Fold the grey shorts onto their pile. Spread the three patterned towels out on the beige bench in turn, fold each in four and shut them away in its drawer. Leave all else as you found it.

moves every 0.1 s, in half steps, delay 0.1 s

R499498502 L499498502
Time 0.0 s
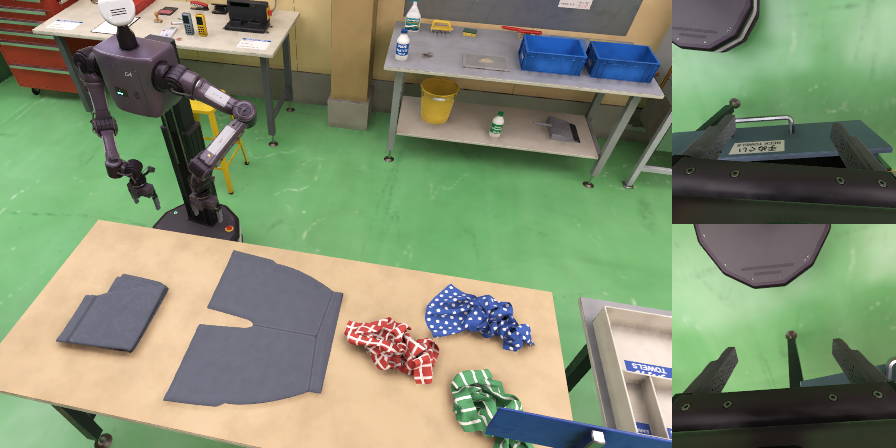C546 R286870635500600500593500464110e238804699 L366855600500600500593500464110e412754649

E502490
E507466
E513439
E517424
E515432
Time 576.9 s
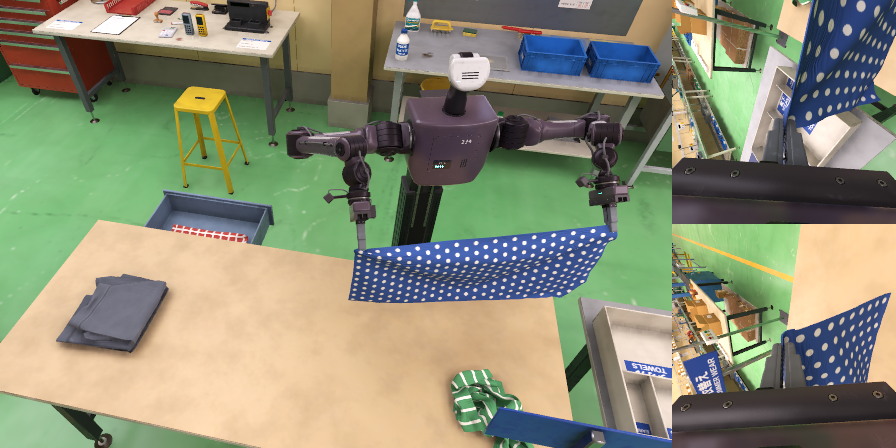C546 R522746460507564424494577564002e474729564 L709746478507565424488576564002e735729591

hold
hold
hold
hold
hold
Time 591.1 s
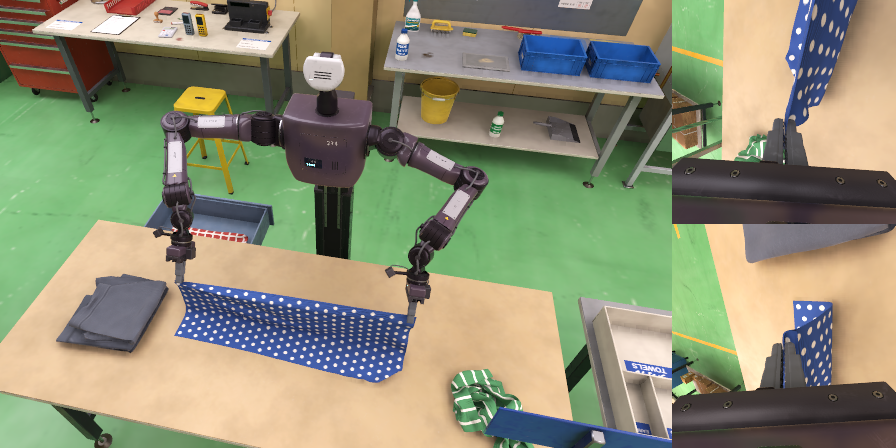C546 R375811480490584447517554582002e365729588 L562810441489584447508554584002e618746538

R510550555508500499500 L515550556508500499500
R511548557506502499500 L515548558508500499500
R511548559506500501500 L515548560
R512546561506500501500 L516546562504500499500
R512548565506500499500 L517546566504500499500
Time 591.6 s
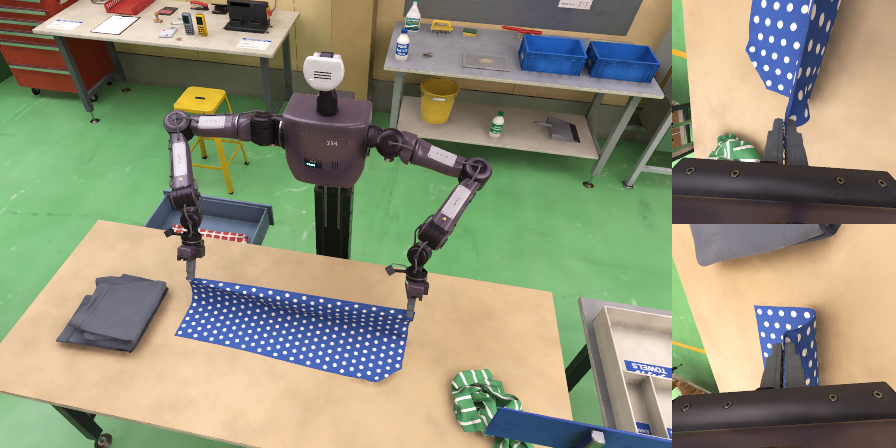C546 R377823493490587452517549585002e365732594 L565823455490587451509550586002e621743543

R513548567506500499500 L517546566504500499500
R511546569506500499500 L515546568
R513544569506502499500 L515544570504500497500
R513542569504502499500 L517540570
R513538567504500499500e503496526 L517538568
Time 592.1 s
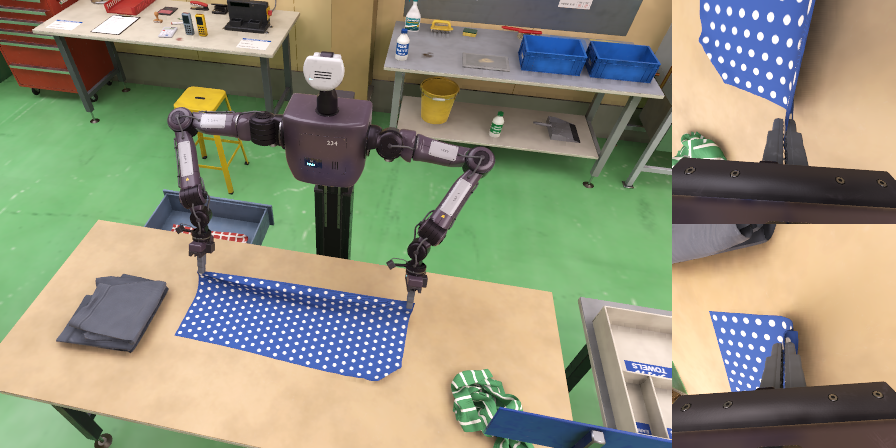C546 R381838513492590457518544588002e367735605 L569837474491589454509546588002e624735551

R513536569e504492522 L515536568498500500500
R509528559e504490522 L513528559496500501500
R505516540 L509516539496500501500
R504506522 L508508523
R503506516 L507504517498500500500
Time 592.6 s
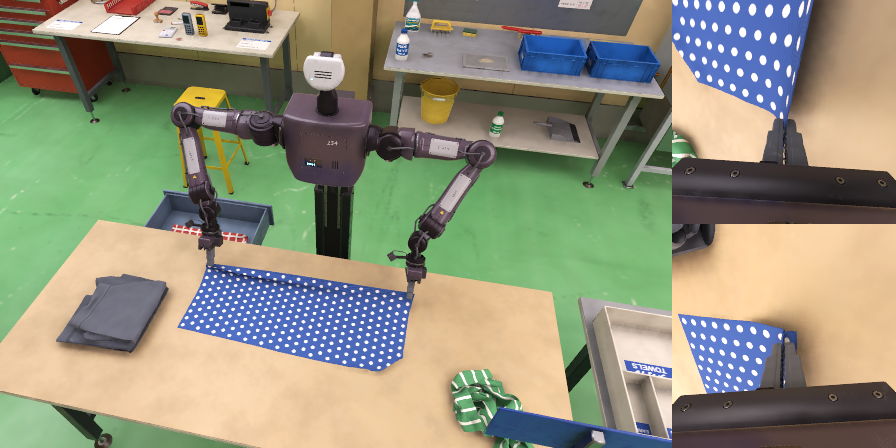C546 R384845526492591459518542589002e368733610 L571845488490588453509548587002e624731553

R501506516 L505504517
R501504516 L503504518
R501504518 L507504517498498500500
R501504518e501500504 L510504519e498488490
R503504516e500496502 L505504517498500498500e497482482
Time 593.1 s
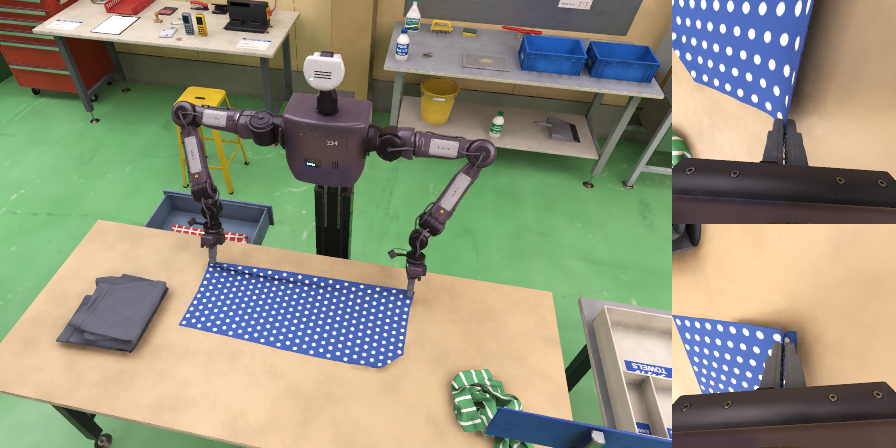C546 R385847531492591459518542589002e369732612 L573847492490587451508549587002e624729553

R500502510 L501504514e497490484
R499500504 L499500506
hold
hold
hold
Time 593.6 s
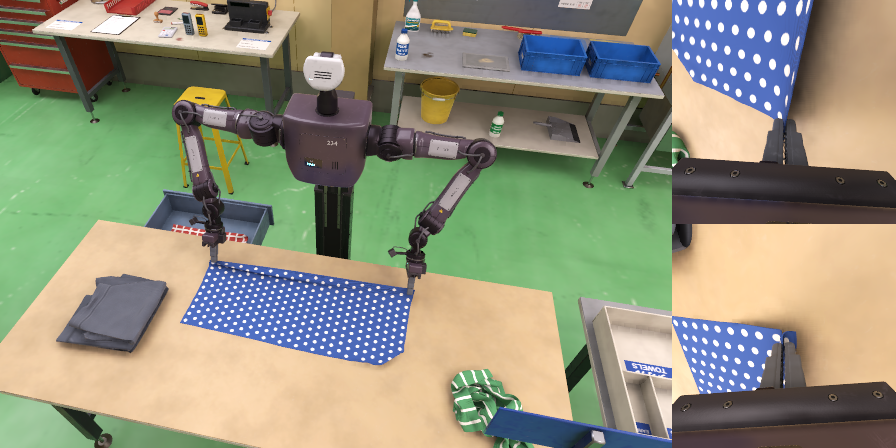C546 R385848533492591459518542589002e369732612 L573848494491587451509550586002e624728551

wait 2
R495472487496500503500 L498470488498500502500
R493444473491500504500 L495442472
R491432465488502502500 L494430467498500500500
R491430465488502502500 L494430467496498501500
R491426465488500502500 L493428465
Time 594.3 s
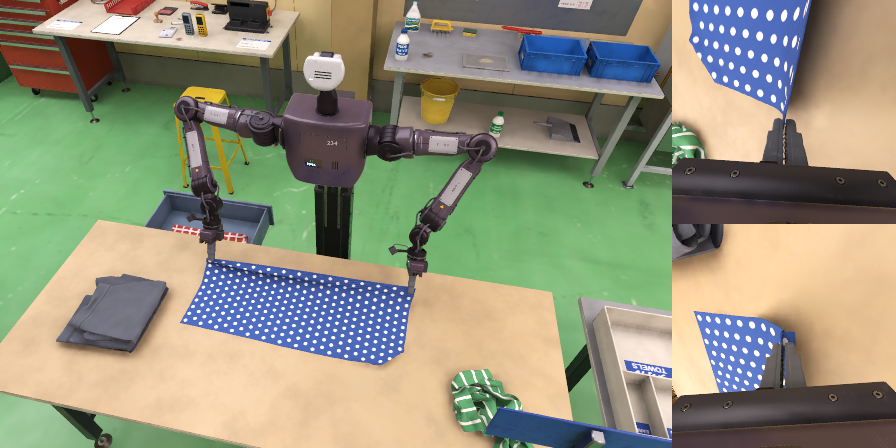C546 R384839528491588454518547587002e370730617 L572839489490586450508551586002e623720550

R491424463490500502500 L493424463496500501500
R490420459491500504500 L495420462494500501500
R490416457491500504500e506508511 L493416461492500501500
R488412458490502502500e503512507 L492410457492500501500
R488408458490502502500 L492408457492500501500
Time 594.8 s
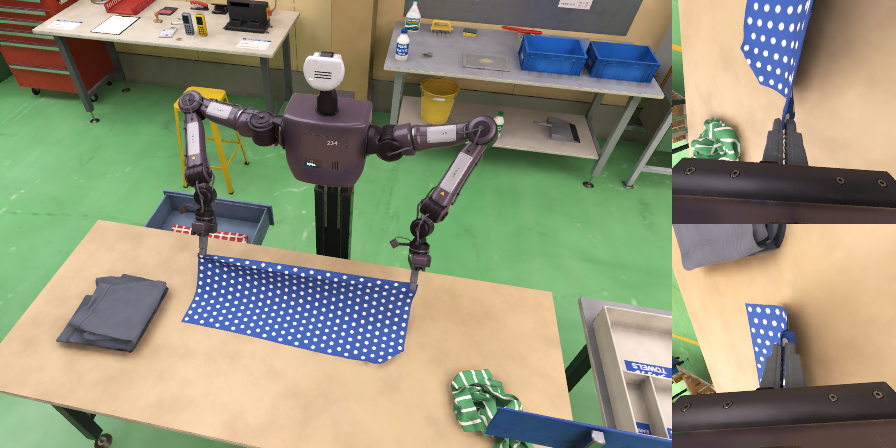C546 R382819517490584446516555582002e373730622 L570818479489583445506555583002e620707552

R490408457491500504500 L492408457490500502500
R489408455491500504500 L492408457490500502500
R489410455490502502500 L492412459490500502500
R489414455490502502500 L492416459492500500500
R490418457491500504500 L495418460492500500500
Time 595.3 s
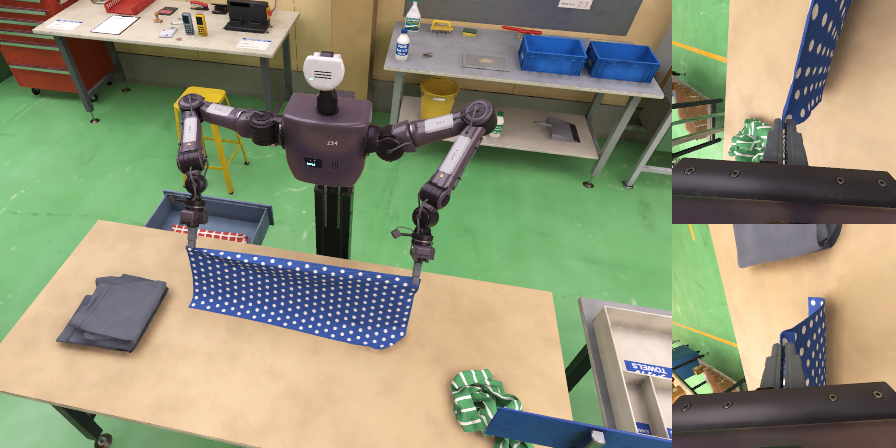C546 R380795505488578439516562577002e372731620 L567794466487578439505562578002e617697557

R491422461493500503500 L495422462492500501500
R491424463492500501500 L493426463492500501500
R491426463492500501500 L493428463492500501500
R491430463493502503500 L495432464492500501500
R493434463493502503500 L495434464492500500500e486480490
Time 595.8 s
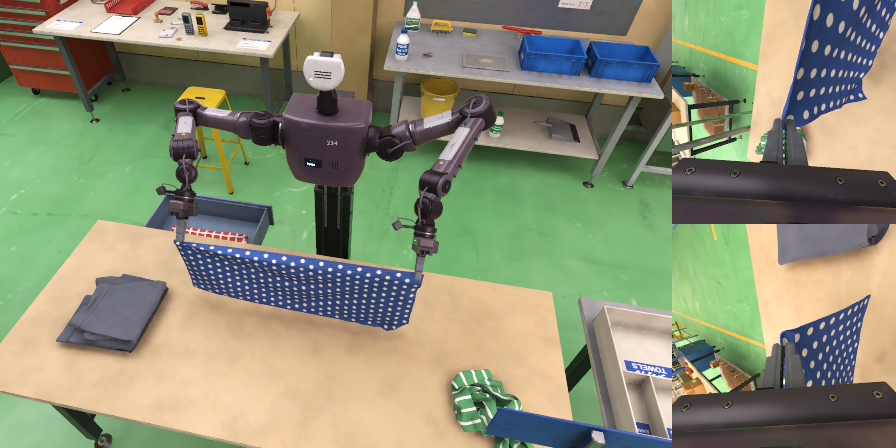C546 R377772492487573433515568572002e368731609 L565772453486573433504568573002e615694557

R491436463494500501500 L493436465492500500500
R492442469494500501500 L494442469494500501500
R495464483 L497462482
hold
hold
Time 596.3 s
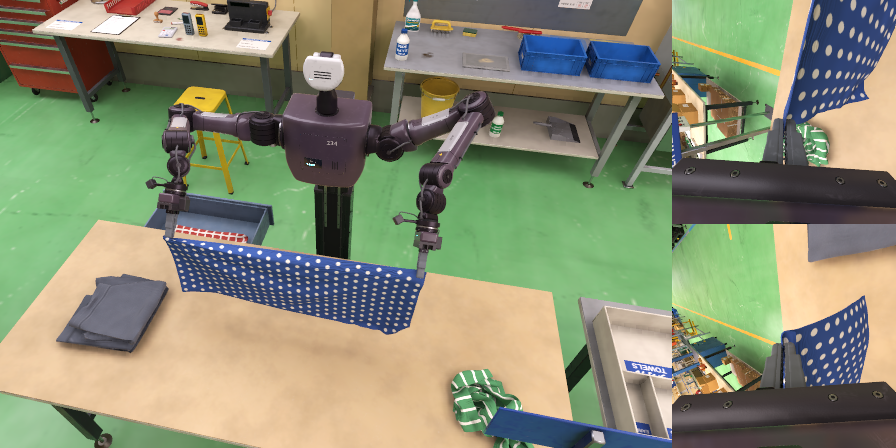C546 R375760484486570430514571569002e366730602 L563760445485570430504571570002e613690556

hold
hold
hold
hold
hold
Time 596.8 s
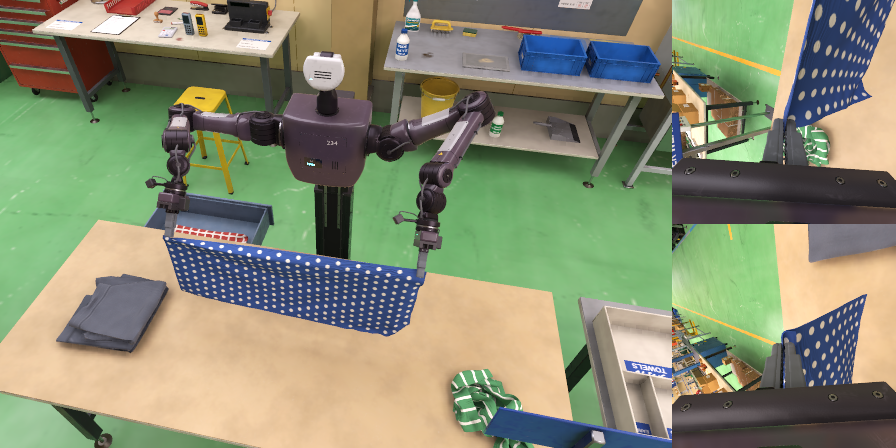C546 R375759484486570430514572568002e366730602 L563759445485570430503571570002e613690556

hold
R501498504
hold
hold
hold
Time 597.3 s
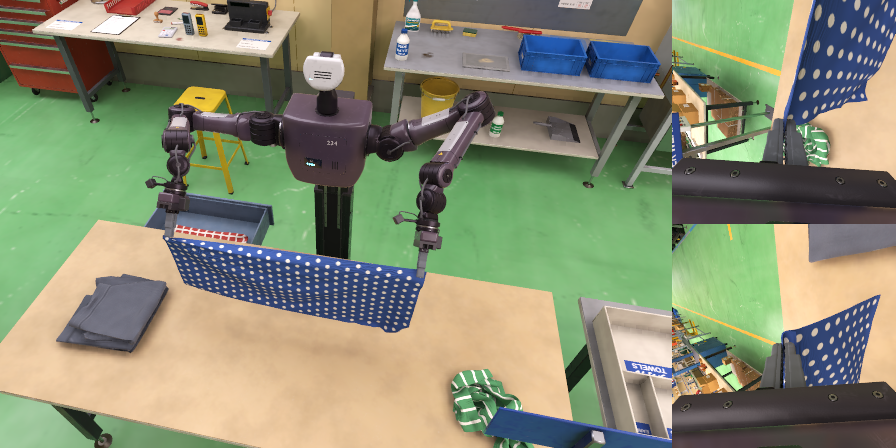C546 R375759484486570430514572568002e366730602 L563759445485570430503571570002e613690556

hold
hold
hold
hold
hold
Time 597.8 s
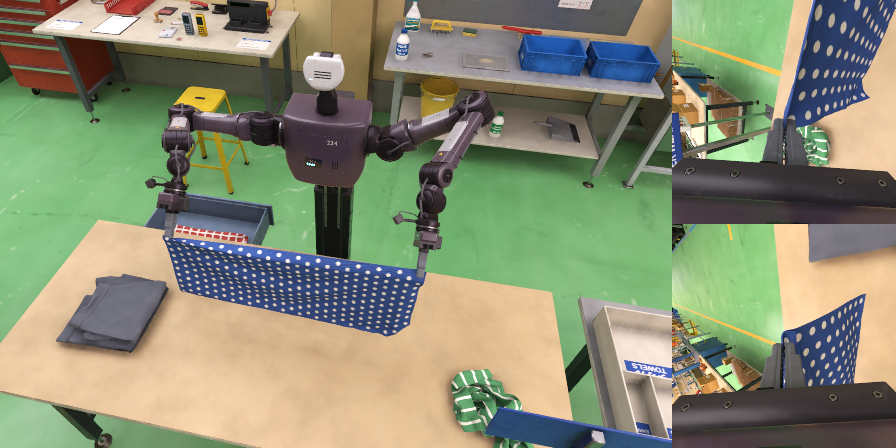C546 R375759484486570430514572568002e366730602 L563759445485570430503571570002e613690556

hold
hold
hold
hold
hold
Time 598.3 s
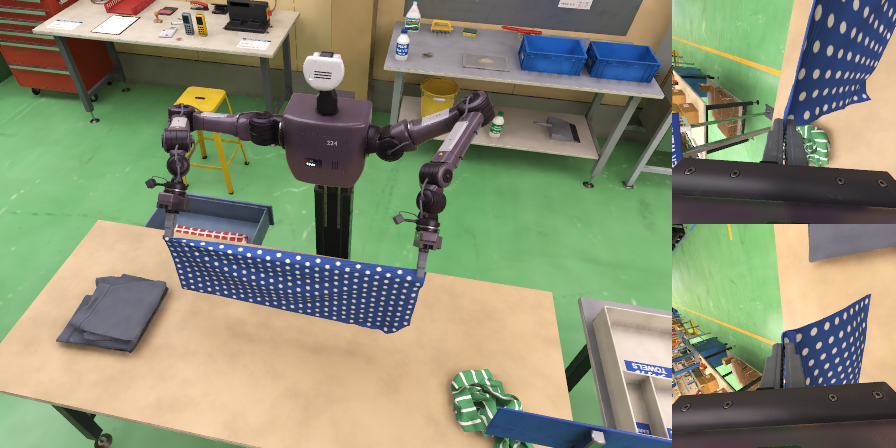C546 R375759484486570430514572568002e366730602 L563759445485570430503571570002e613690556

hold
hold
hold
hold
hold
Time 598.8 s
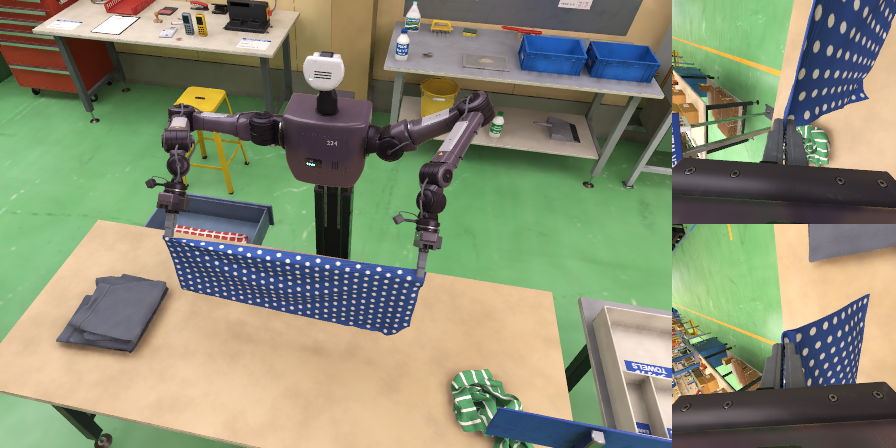C546 R375759484486570430514572568002e366730602 L563759445485570430503571570002e613690556

hold
hold
hold
hold
hold
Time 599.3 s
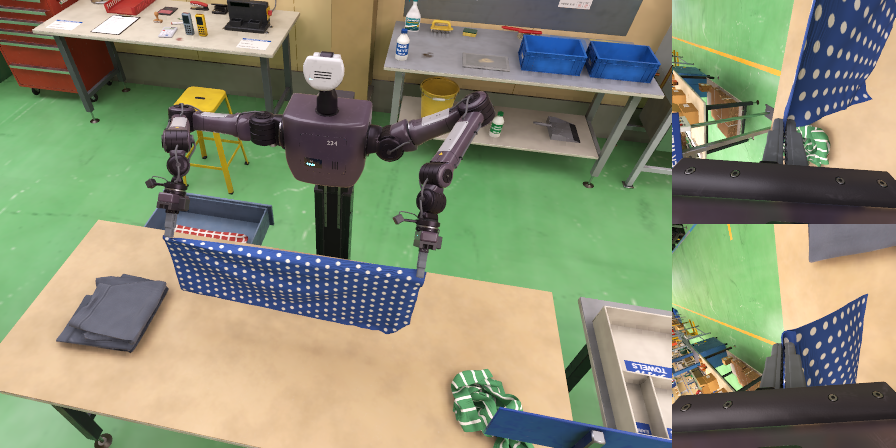C546 R375759484486570430514572568002e366730602 L563759445485570430503571570002e613690556

hold
hold
hold
R491514461 L495510462
R482526416 L486524417
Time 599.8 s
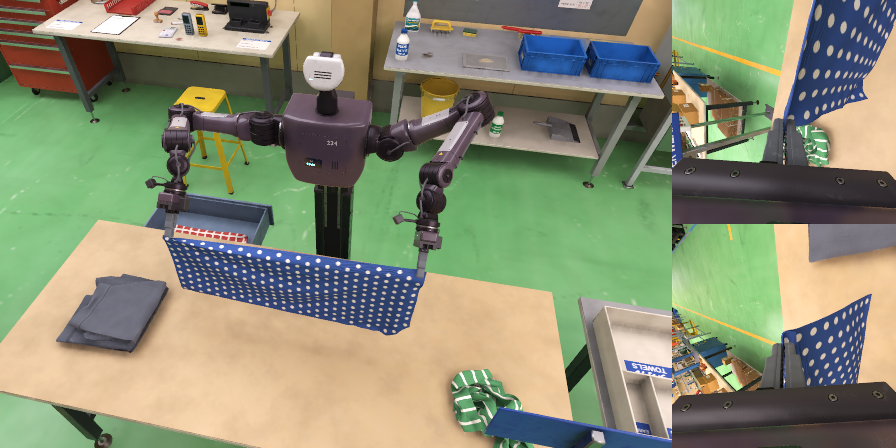C546 R375759483486570430514572568002e366730598 L563759445485569430503571570002e612690552

R477538390e499494409 L480536392
R476542393e502496412 L478542392
R489572461500502502500e501506471 L489574461500500500500
R508614551504502501500 L508614551504500499500
R521636610510500498500 L523634610508500499500
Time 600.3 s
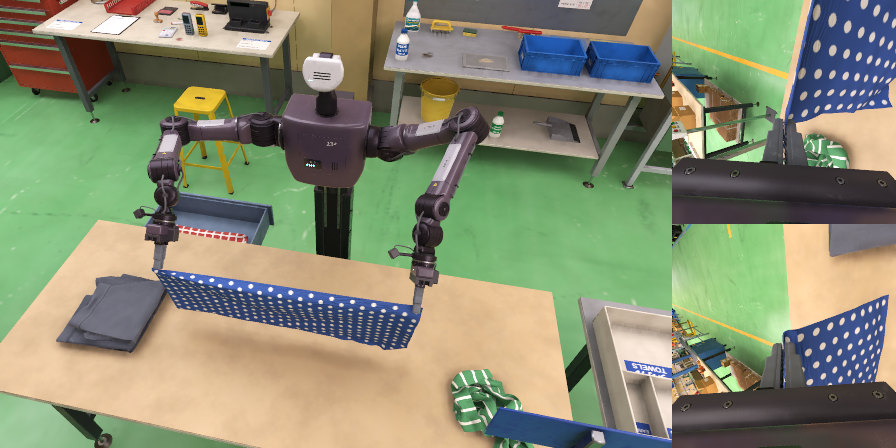C546 R371772461486571431514570570002e366729584 L558772422486571431504570571002e603690533

R525648630514500497500 L528646629513500495500
R525650632516502497500 L529650631517500495500
R525646632518500497500 L527646631520500496500
R525634630520500496500 L527632629520500496500
R524622628520500496500e508496543 L526620629520500496500
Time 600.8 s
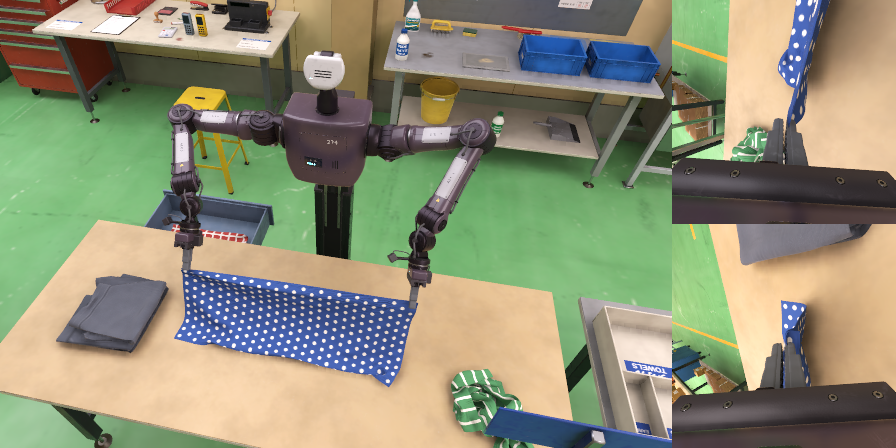C546 R377811493488579440516561578002e367731604 L565811455488579440505561579002e613703536

R522606618516500499500e508498531 L523604620516500497500e514540501
R520590606510502500500 L520592606511500496500e514542499
R517578588510502498500 L519578588509502496500
R514568577510500498500 L516566574510502498500
R511552559508500499500 L511550559510500498500
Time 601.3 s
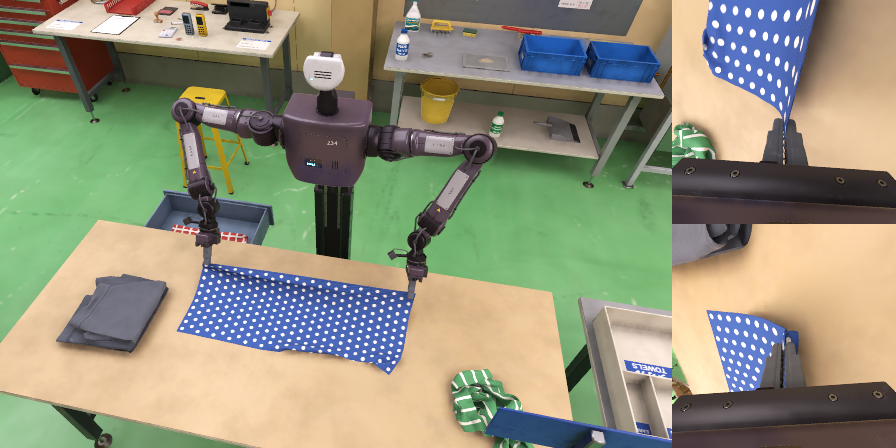C546 R383839522490587452518549585002e369730612 L571839484490587451507550586002e617715537

R507538548506502499500 L509538545
R504522530 L505522528504500499500
R501508514 L502506512
hold
hold
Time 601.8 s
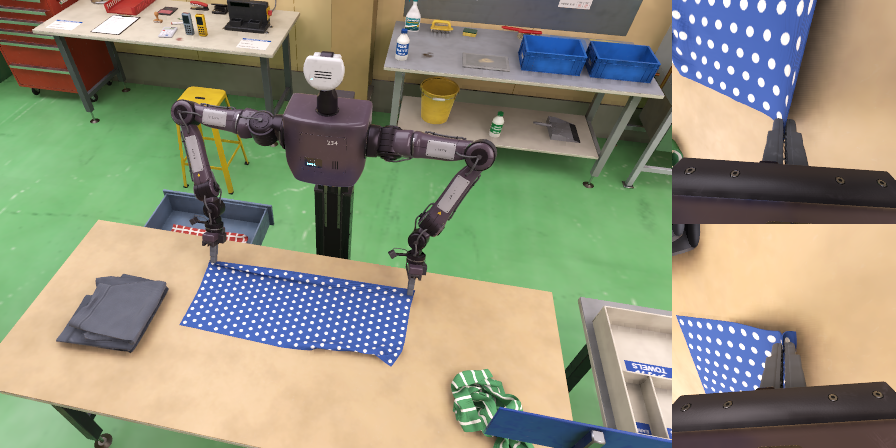C546 R385848532491589455518546587002e368730611 L573848494491589455507545589002e620722540

hold
hold
hold
R502500524504500499500 L504498522502498500500
R508502543508500499500 L508500541506496501500
R510502551508500500500 L511500549508496500500
